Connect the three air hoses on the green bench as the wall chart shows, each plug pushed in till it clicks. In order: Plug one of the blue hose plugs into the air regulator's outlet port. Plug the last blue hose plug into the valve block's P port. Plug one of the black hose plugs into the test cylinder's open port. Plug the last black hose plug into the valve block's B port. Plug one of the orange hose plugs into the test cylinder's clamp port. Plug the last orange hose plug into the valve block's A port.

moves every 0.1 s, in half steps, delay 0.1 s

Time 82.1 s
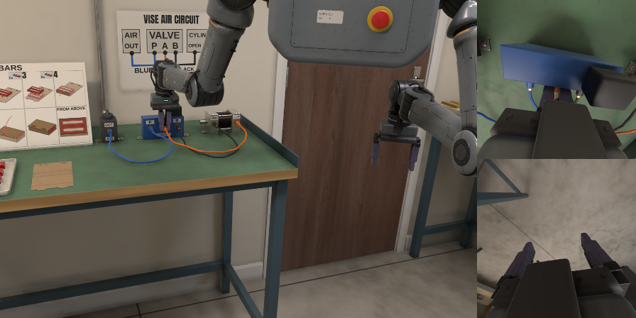C521 R614619558500600500599500483094e625574469 L435626652497600506594500535013e477568568

hold
L502498498
L503478495504500501500
L504452489513500504500
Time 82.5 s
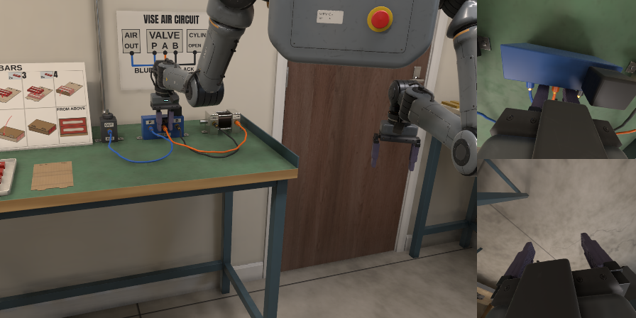C521 R614619558500600500599500483094e625574469 L435626652497600506594500535030e477568567

L511432472522500508500
L519420450530500511500
L527422432532500510500
L529432422528500511500
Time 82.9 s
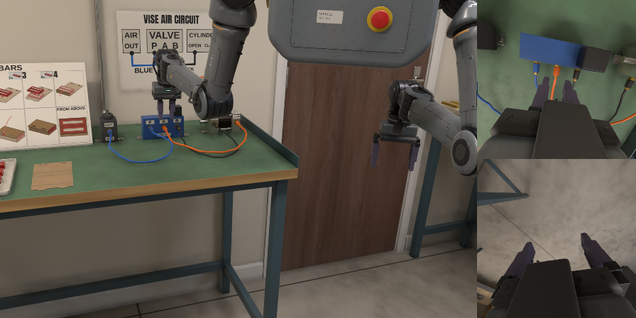C521 R614619558500600500599500483094e625574469 L438611646492597522594500535030e485576556

L524448429520500509500
L517466446511500504500
L511482470
L504494489
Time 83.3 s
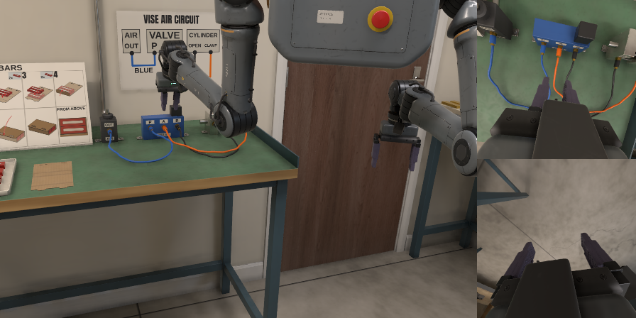C521 R614619558500600500599500483094e625574469 L443599631486592538594500535030e500581542

hold
hold
hold
hold
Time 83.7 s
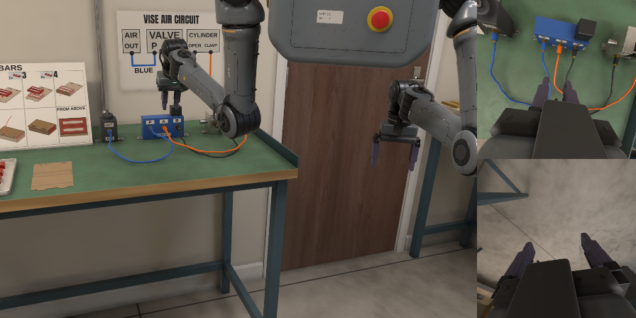C521 R614619558500600500599500483094e625574469 L443599630486592538594500535030e501581541

hold
hold
hold
hold
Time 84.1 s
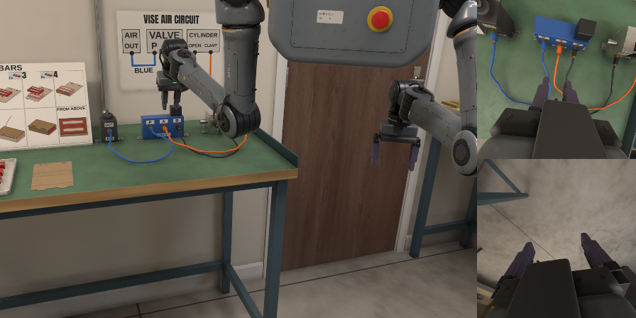C521 R614619558500600500599500483094e625574469 L443599630486592538594500535030e501581541

hold
hold
